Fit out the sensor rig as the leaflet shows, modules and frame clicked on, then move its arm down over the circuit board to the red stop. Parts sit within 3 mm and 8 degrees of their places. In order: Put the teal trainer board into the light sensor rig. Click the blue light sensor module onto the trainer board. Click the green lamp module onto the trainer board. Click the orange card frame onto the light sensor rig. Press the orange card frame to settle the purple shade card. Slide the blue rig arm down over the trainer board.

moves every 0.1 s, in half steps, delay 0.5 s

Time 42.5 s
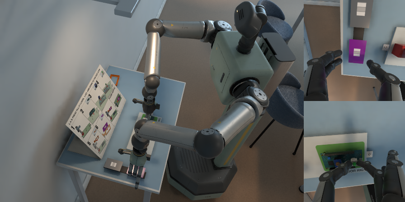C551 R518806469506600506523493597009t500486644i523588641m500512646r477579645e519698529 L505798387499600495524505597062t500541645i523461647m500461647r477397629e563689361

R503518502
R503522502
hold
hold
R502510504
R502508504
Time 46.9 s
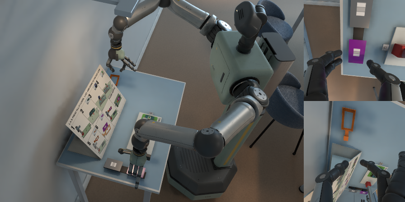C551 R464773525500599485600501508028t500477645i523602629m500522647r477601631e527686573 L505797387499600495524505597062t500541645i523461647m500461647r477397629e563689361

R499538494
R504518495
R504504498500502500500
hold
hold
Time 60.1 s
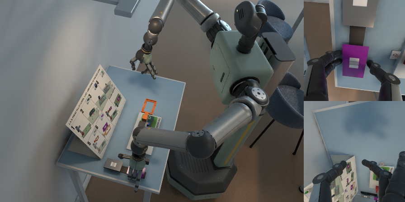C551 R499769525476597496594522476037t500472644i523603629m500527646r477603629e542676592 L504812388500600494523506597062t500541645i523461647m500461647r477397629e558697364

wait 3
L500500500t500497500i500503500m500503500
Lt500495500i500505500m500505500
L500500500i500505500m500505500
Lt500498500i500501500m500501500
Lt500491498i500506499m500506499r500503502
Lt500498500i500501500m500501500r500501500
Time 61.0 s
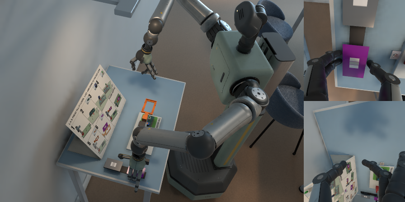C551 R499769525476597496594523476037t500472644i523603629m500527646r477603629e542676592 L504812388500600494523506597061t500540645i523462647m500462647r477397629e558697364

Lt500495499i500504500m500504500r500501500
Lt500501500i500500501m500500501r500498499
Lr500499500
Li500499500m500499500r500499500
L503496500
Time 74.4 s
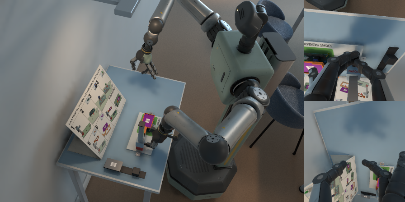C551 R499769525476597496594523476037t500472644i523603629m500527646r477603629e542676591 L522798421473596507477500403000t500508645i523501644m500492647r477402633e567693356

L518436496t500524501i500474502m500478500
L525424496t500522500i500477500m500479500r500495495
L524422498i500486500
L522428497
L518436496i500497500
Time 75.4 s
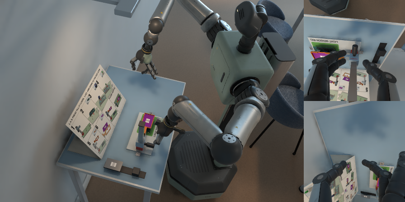C551 R499769525476597496594523476037t500472644i523603629m500527646r477603629e542676592 L528777419473596507477500403044t500531645i523471647m500470647r477402633e578682352

hold
hold
hold
hold
L502498504
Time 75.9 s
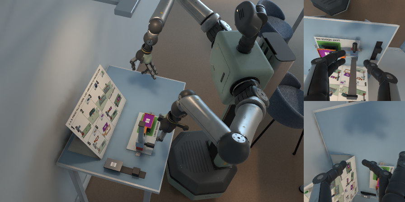C551 R499769525476597496594522476037t500472644i523603629m500527646r477603629e542676592 L529771419473596506477500403045t500532645i523470647m500470647r477402633e579680351

hold
hold
hold
hold
hold
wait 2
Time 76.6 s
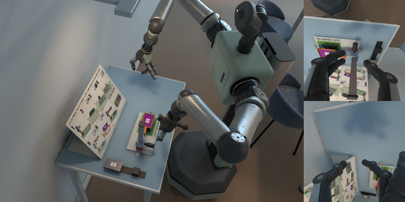C551 R499769525476597496594522476037t500472644i523603629m500527646r477603629e542676592 L529771419473596506477500403045t500532645i523470647m500470647r477402633e579680352

hold
hold
hold
hold
hold
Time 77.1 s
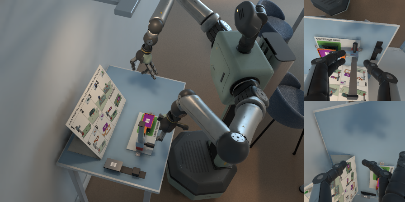C551 R499769525476597496594523476037t500472644i523603629m500527646r477603629e542676592 L529771419473596506477500403045t500532645i523470647m500470647r477402633e579680352

hold
hold
hold
hold
hold
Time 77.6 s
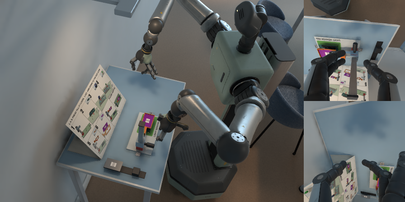C551 R499769525476597496594523476037t500472644i523603629m500527646r477603629e542676592 L529771419473596506477500403045t500532645i523470647m500470647r477402633e579680352

done
